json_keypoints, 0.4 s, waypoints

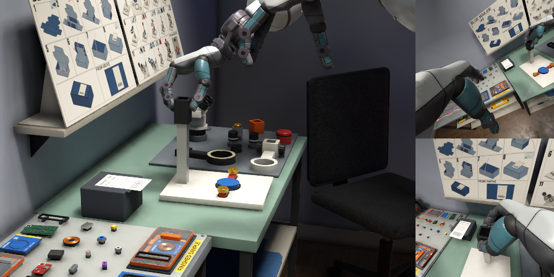R 864 77 230, 2 57 -82, 100 -2 2, 33, tips 22 30 153, 29 83 154, 6 83 154. L 567 445 426, 0 0 -100, -100 0 0, 119, tips 22 14 152, 30 -130 154, 6 -130 154. Base. Camera 436 1715 662, 21 -93 -30, -98 -22 1
{"right": {"points": [861.3, 9.1, 328.9, 837.9, 77.7, 229.8, 890.6, 76.9, 230.7], "thumb": [21.7, 29.9, 153.0], "index": [29.4, 82.7, 154.2], "middle": [5.5, 83.3, 154.1]}, "left": {"points": [566.7, 445.0, 546.4, 497.5, 444.8, 426.2, 636.5, 444.6, 426.5], "thumb": [21.5, 13.6, 151.9], "index": [29.9, -129.6, 153.6], "middle": [5.8, -130.1, 154.5]}, "base": [0.0, 0.0, 0.000]}

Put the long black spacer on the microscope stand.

{"right": {"points": [860.6, 9.0, 319.1, 844.6, 77.6, 220.2, 882.4, 77.0, 220.8], "thumb": [22.6, 47.1, 148.9], "index": [29.9, 71.2, 151.4], "middle": [5.8, 77.2, 152.2]}, "left": {"points": [566.7, 444.9, 546.2, 497.4, 444.7, 426.1, 636.4, 444.5, 426.3]}}
